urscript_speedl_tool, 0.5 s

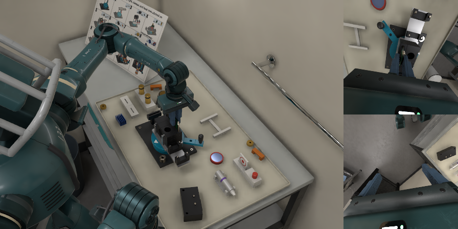R -58 767 325, 0 100 0, 12 0 99, 110. L 13 944 874, -1 100 -1, -88 -1 -47, 10. Base. Camera 1935, 0 72 69, 100 0 0

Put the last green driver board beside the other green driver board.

speedl(in_tool([0.000, 0.000, 0.000, 0.00, 0.00, 0.00]), a=5) # right
rq_move(0) # right
speedl(in_tool([0.002, 0.001, 0.018, 0.00, 0.00, 0.00]), a=5) # left
rq_move(255) # left
set_base([0.000, 0.000, 0.000])
